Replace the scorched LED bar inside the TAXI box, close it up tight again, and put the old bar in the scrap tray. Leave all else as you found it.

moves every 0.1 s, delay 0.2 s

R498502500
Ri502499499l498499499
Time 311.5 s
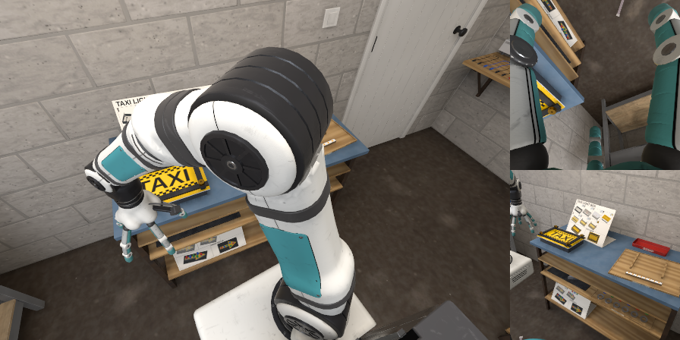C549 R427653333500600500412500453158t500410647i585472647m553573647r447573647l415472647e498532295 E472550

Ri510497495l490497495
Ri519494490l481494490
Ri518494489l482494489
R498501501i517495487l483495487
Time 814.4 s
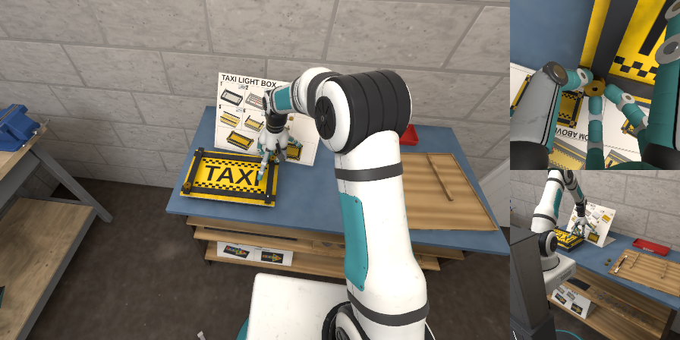C552 R516674400501600500444500583021t500482646i602466638m512514646r489516646l393465634e535553318 E508553

R501499499500552500500l506502504
R501499499501552500500i497501502l506502504
R501498499501552500500i494502503l506502504
R501498499500552500500l506502504
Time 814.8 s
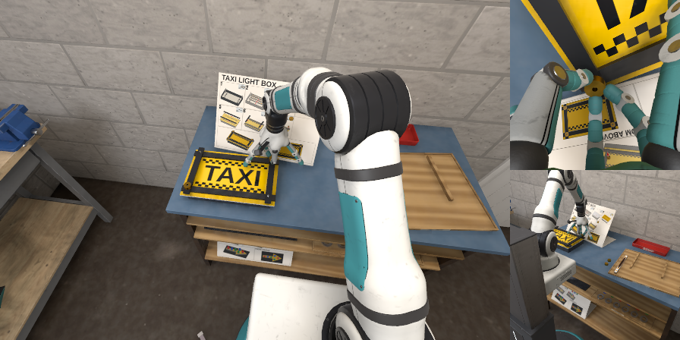C552 R516674400501600500517500599021t500483646i600468640m511514646r489516646l401468640e535553319 E508553

R501499499500552500500
R501498498501552500500i495502502l502501501
R501498498501552500500
R502499498500552501500
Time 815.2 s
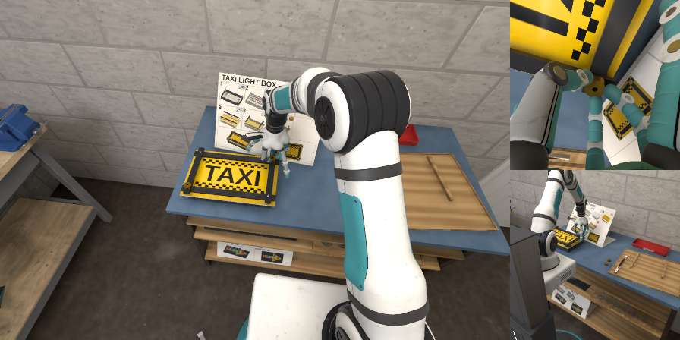C552 R516674400501600500581499559021t500483646i593470643m512514646r489516646l406469644e535553318 E508553

R502499498500542501500t500513493i498500501m490492494l501500500
R501498498500522500500
Rl502501501
R501499498l503501501
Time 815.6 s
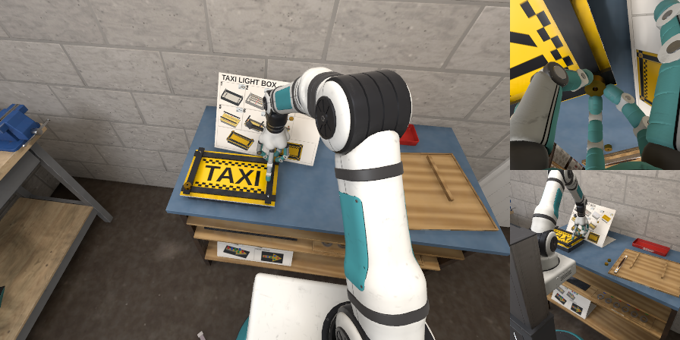C552 R516674400500600500600500505021t500483646i590471645m512515646r489516646l407470644e535553318 E508553

hold
R501498498500499500500t500508496m494496497r504493497l501500500
R501498498500497500500t500501500m499500500r500499500l498499499
R501498498500487500500t500499500m500501500r500501500
R501499498500469500500m500501500
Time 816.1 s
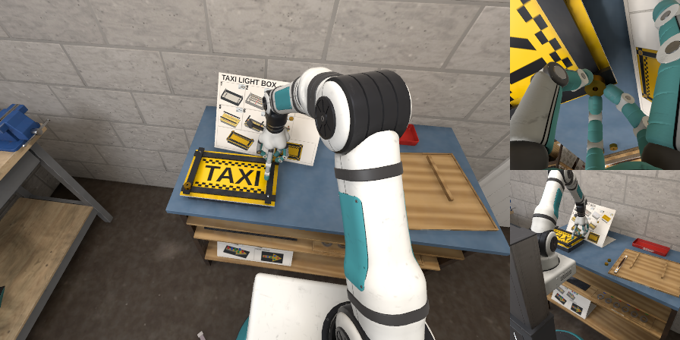C552 R516674400500600500600500505022t500482646i589471645m512515646r489516646l410471645e535553318 E508553

R501499498500456500500t500499499m500500499r500501499
R501499499500451500500m501500499r499501499
R501499499500451500500t500498500m502501499r498502500
R501499499500451500500
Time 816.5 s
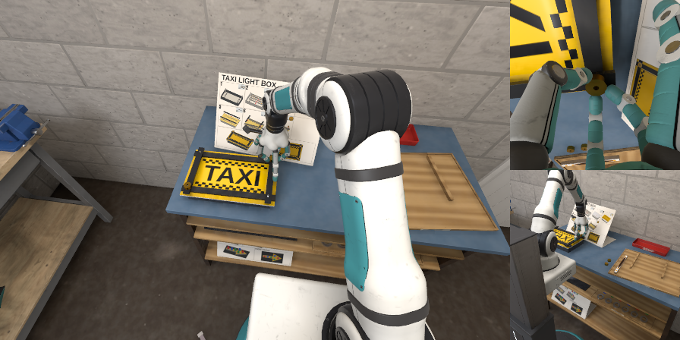C552 R516674400501600500586499551025t500480646i589471645m513517646r489517646l408470644e535552318 E508553

R501499499500451500500
R501499499500451500500t500499500i504499498l496499498
R500499499500451500500t500498500i514496492l489497493
R500499499500451500500i516495491m500500501l487496492
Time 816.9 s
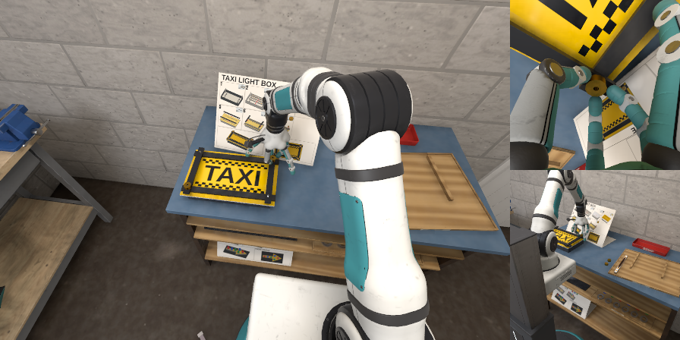C552 R517674400500600500530499595029t500479646i589471645m514518646r487519646l408470644e535552318 E508553

R501499499500451500500i515495490m500501501l488496491
R501499499500451500500i511497492r499500501l491497493
R501498499500451500500i507498494l492497494
R501498499500451499500l495499496
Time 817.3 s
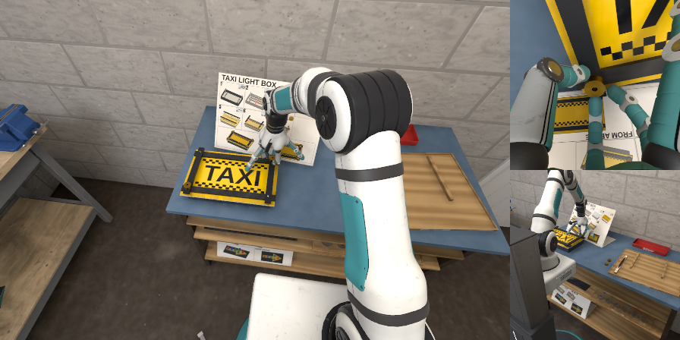C552 R517674400500600500459500591030t500477646i607465635m514519646r487519646l395466635e535552318 E508553

R501499499500460499500i502499498l497499497
R500499499500479500500
hold
hold
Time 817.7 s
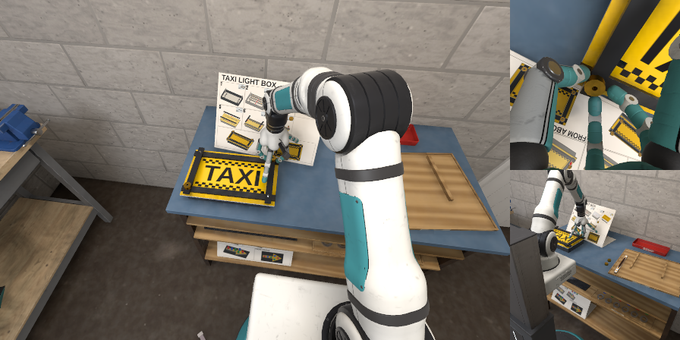C552 R516674400501600500413500550031t500477646i612464630m514519647r486519647l388464630e535552318 E508553

R501499499500500500500
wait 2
Rt500502500i501500499m498498500r502497499
R501499499500501500500t500504500m497496500r504495499
R501499499500503500500t500504500m497496500r503496500
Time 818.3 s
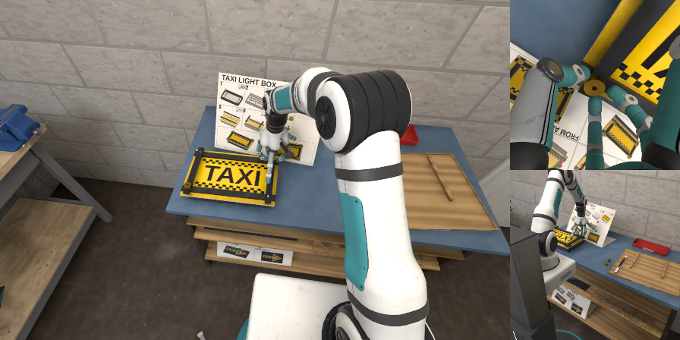C552 R516674400500600500412500548030t500477646i612464630m514519647r487518647l388463629e535552319 E508553

R501499499500504500500t500504500m497496500r503496500
R501499499500510500500t500502499m499499499r501498499
R501499499500518500500t500506496i496501503m496495496r504495496l501500502
R501499498500533500500t500510494i494502505m494493494r505492494l504501504
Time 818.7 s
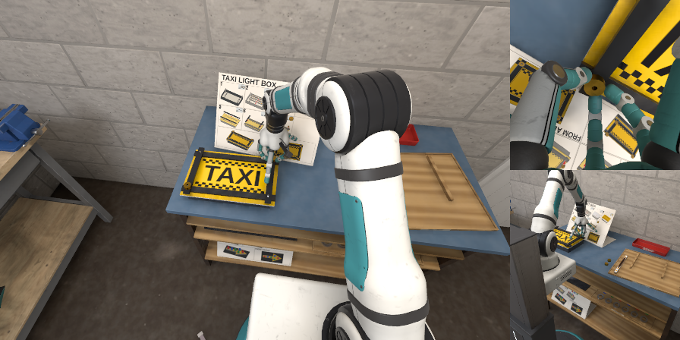C552 R516674401501600500417500555023t500480647i613464629m512515647r489516647l388463629e535553319 E508553

R501498498500546500500i494502505r505491495l506502505
R501498498501553500500i494502505m494494496l506502505
R501498499501554500500t500510495i494502505m494493496r505490495l506502505
R501498499500554501500t500511494i494502504m493491495r506489494l506502505
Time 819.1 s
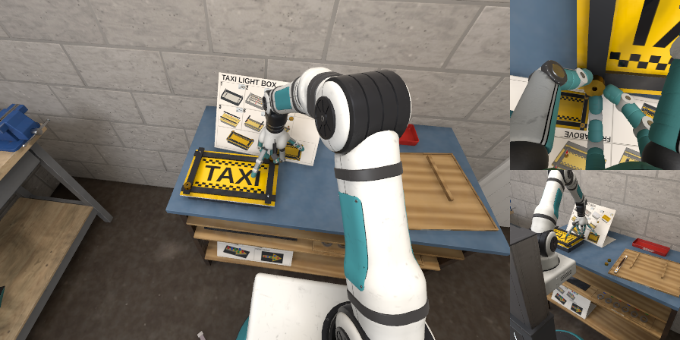C552 R516674400501600500463500593021t500482645i606466634m511515646r490516646l393465634e535553318 E508553

R501498499500554501500t500512494i494502504m492490494r506488493l506502504
R501498498500555500500i493502504m492491494l506502504
R501498498501555500500i493502504l506502504
R501498498501554500500i493502504l507502504
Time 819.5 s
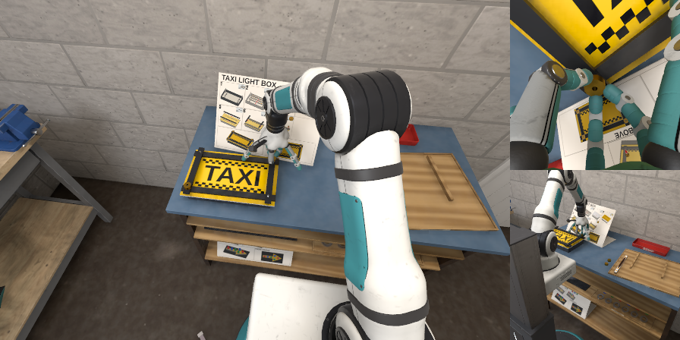C552 R516674400500600500542500591020t500482645i599468640m511515646r490515646l400467639e535553319 E508553

R501498498500554500500i494502503l507502504
R501498498500554500500i495502503
R501498498500551500500i496501502l505502502
R501498498500532500500
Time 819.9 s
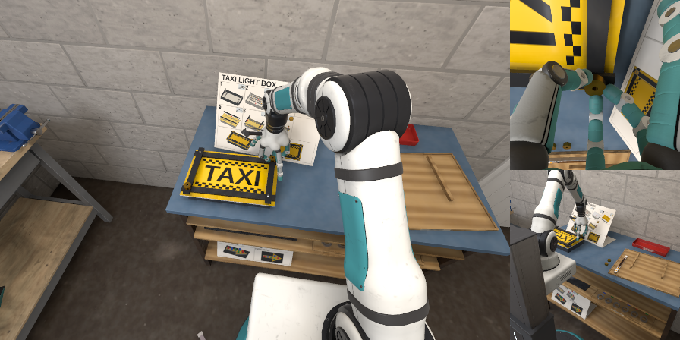C552 R517674400501600500594499533020t500482646i591470644m511515646r490515646l407470643e535553318 E508553

hold
hold
R501498498501500500500t500512493m491492494r504487493
hold
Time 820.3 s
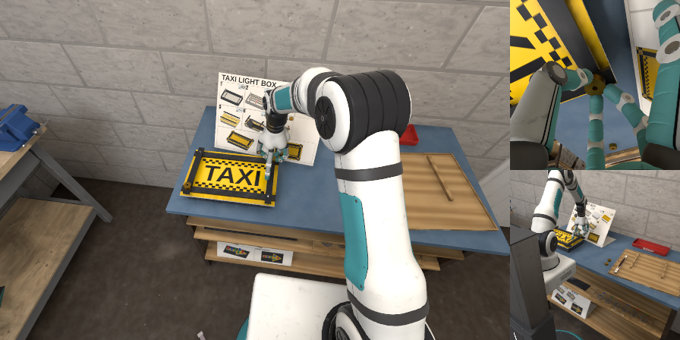C552 R517674400501600500600499505020t500482646i589471645m512514646r491516646l411471645e535553319 E508553

hold
R501498499500498500500t500509495m493494495r503491495
R501498499500493500500t500503499m498498499r501497499
R501498498500476500500t500499500m501500500r500501500
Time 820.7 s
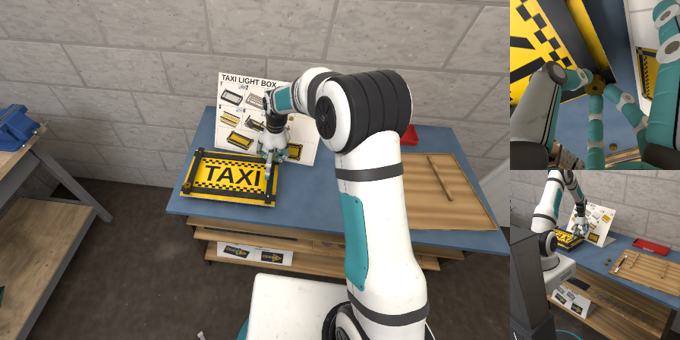C552 R517674400501600500600499506020t500482646i589471645m512514646r491515646l411471645e535552318 E508553

R501499498500460500500m501500500
R500499499499452500500t500500499m500500499r500501499
R500499500499450500500t500499499m500500499
R500499499500450500500t500498500i502500499m501502500r498502500l498499499
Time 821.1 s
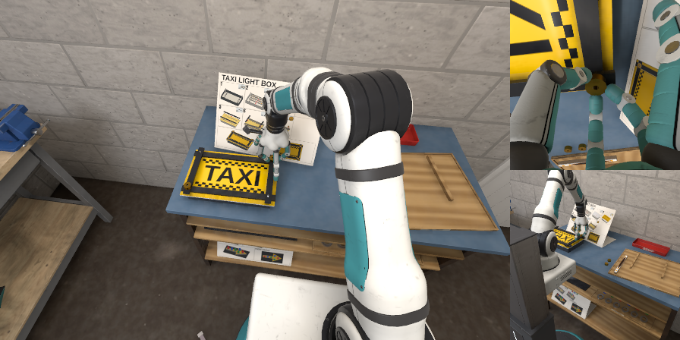C552 R517674400501600500585499553024t500480646i589471645m513516647r490517646l411471645e535553319 E508553

R501499498500450500500t500498500m502502500
R501499499500450500500m501501500r499502500
R501499499500451500500i507498497r499501500l493498497
R501499499500451500500i512496493m500501500l488496493
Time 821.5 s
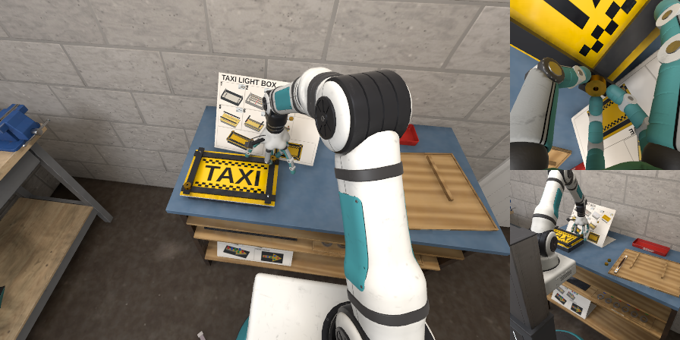C552 R516674400501600500526500596028t500478646i591471644m514518646r488519646l410470644e535553319 E508553

R501498499500450500500t500499501i513495492r499500501l487496492
R501499499500450500500i512496491l487496491
R501499499500454500500t500499501i511496492l490497493
R501499499500471500500r499500499l493498494
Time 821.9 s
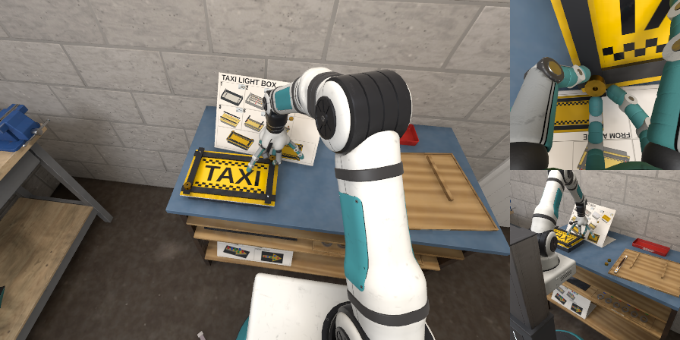C552 R517674400500600500455500589030t500477646i604466636m514518646r487519647l395466636e535552319 E508553

R501498499500489500500i505498496r499500500l496499496
hold
R500499499i501500499
hold
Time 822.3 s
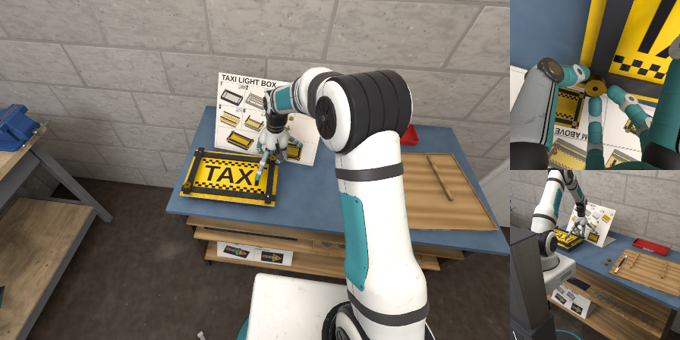C552 R517674400500600500433500574031t500477647i613463629m514518646r486519647l388464630e535552318 E508553

hold
R501499499500501500500t500504500m498498501r502497500
Rt500505500m497497501r503495500
R501499499500502500500t500505500m497496500r503495500
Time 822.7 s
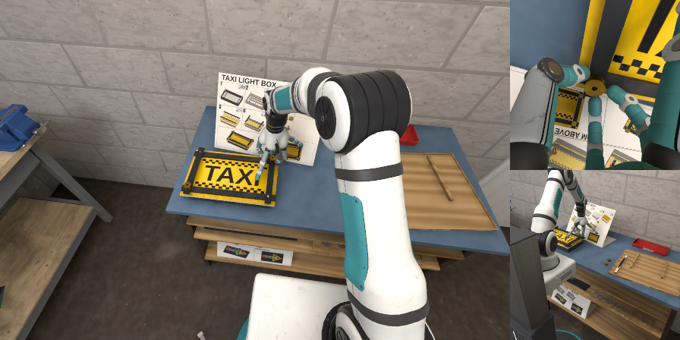C552 R516674400500600500434500575030t500478647i610464632m514518646r486519647l388464629e535553319 E508553

R501499499500504500500t500505500m496495500r504495500
R501499499500510500500t500504498m498497498r502497498
R501499498500518500500t500510494i500500499m494493495r505493495l503501503
R501500498500533500500t500516490i497501502m491489491r508488491l505501504
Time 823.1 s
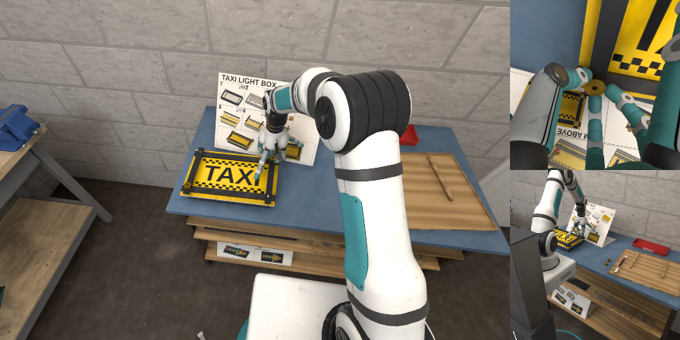C552 R516674401501600500440500580022t500481648i610464632m512515648r489516648l388464629e535553319 E508553

R501499499500546500500t500517490i495502504m490488491r508486491l506502505
R501498499501552500500t500516491i496501504l506502505
R501498499501553500500i497501502r506486492l506502505
R500498499501553501500m489489492l506502504
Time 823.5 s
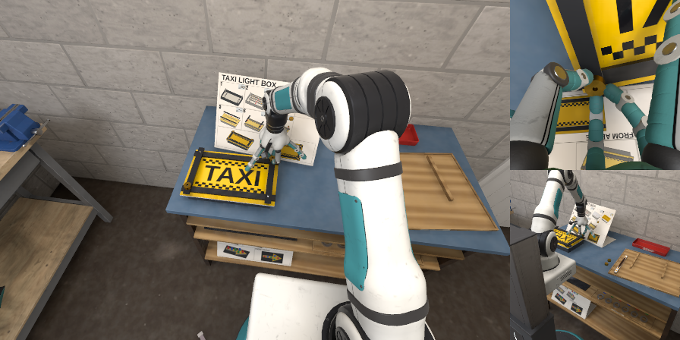C552 R517674400501600500496500600020t500483646i602467638m512514646r491516646l394465634e535553319 E508553

R500498499500554501500i496501502m488490492r505485492l506502504
R501498499500554500500i495502503l506502504
R501498499500554500500i494502503r503484492l507502504
R502498498500554500500i494502503m487493493r501482492l507502504
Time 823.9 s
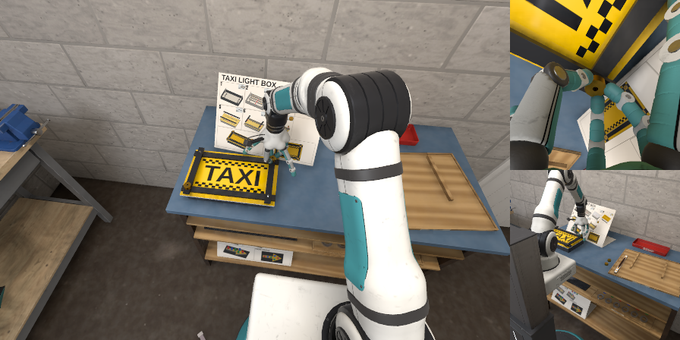C552 R516674401500600500568500573020t500483646i598468641m513512646r493518646l401468639e535553319 E508553

R502498497501554500500i495502503m487496494r500480491l507502504
R502499496500542500500t501515491i495502502m485498494l505502503
R502499495500521500500t501515491m486499495r499479491l504501502
Rt501515491r497478491
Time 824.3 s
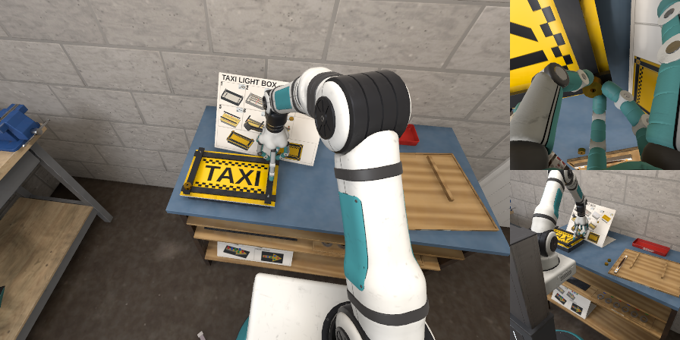C552 R516674401500600501600500510019t500483646i591471644m513509645r495519646l409470644e535553318 E508553

R501499498500500500500
Rt501516490m487500495r496477490
R501499497t501515490m489500496
Rt501515491m493500498r498477490
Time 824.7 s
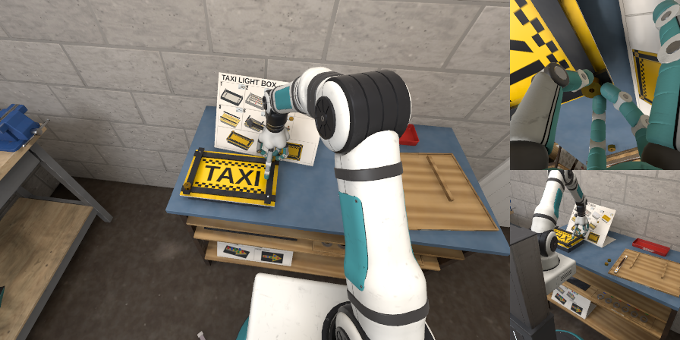C552 R516674402500600501600500505017t500484646i589471645m508510644r492518646l411471645e535553318 E508553

hold
Rt501511493m497499499r503479489
R500503492499498500500t500504498m501500500r501493497
R500504488499495500500t500498501m503501501r500503501
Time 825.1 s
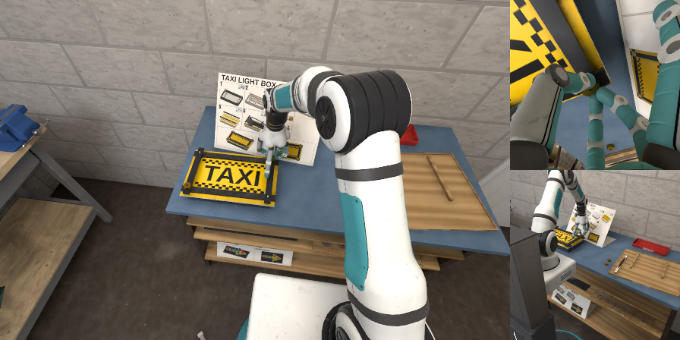C552 R516673402500600502600500505012t500487644i589471645m503510642r491515646l411471645e535553318 E508553

R500504487499481500500
R500505491499462499500t500497501m500501500r498503501
R500506494498450499500t500496501m498500499r498503501
R500506495498446499500t500494501i503499499m500501499r498503500l497499499
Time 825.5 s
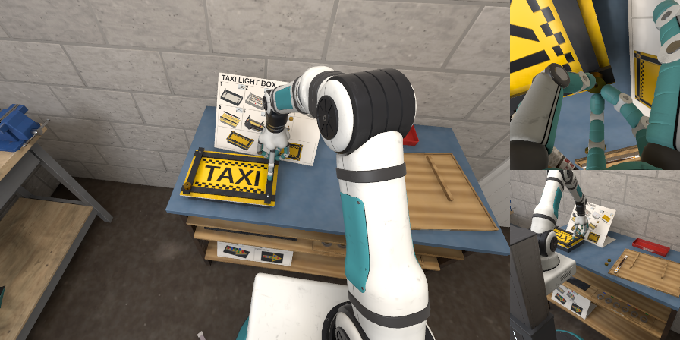C552 R516673400500600502595499532017t500486644i589472645m509514644r491518646l411471645e535551317 E508553

R500505496498445500500t500494501r498502500
R500504496498445500500t500497500
R500503496499446500500m504498500r499501500
R500502496499446500500t500501500m504497501
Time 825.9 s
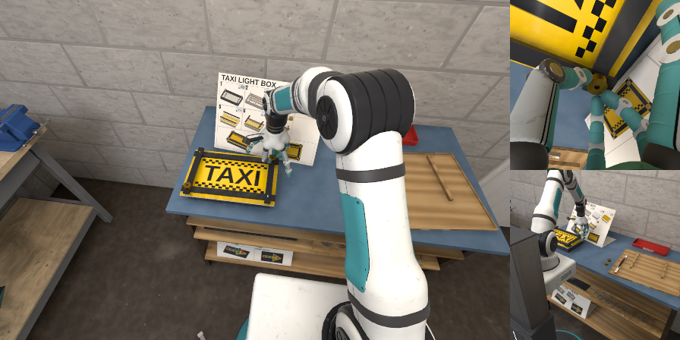C552 R516673400500600501544499590026t500480645i592471644m504519643r489520646l408470644e535552318 E508553

R500502496499445499500m506496501
R500502497499445499500m505496501
R501502496499452499500m506495501
R502501497499472500500m506495501
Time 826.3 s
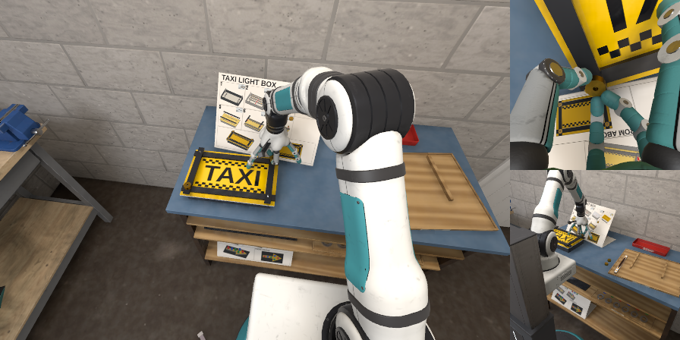C552 R516674400500600501468499595026t500481645i592471644m507518643r488521646l408470644e535552318 E508553

Rm504495500
hold
R501499498500500500500m500497499
Rt500499502i521493485m501504502r497498500l480494485
